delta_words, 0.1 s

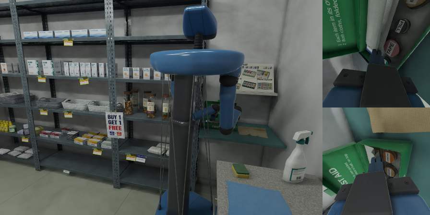R 693 518 1656, 16 69 70, -19 72 -67, 2. L 504 516 1712, 7 69 72, -19 72 -67, 2. Base. Camera 594, 0 23 97, 100 -2 0

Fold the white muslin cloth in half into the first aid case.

R left 2 down 8 near 7 tipnear 2 close 1 L left 2 down 9 near 7 tipnear 2 open 2 B500500500
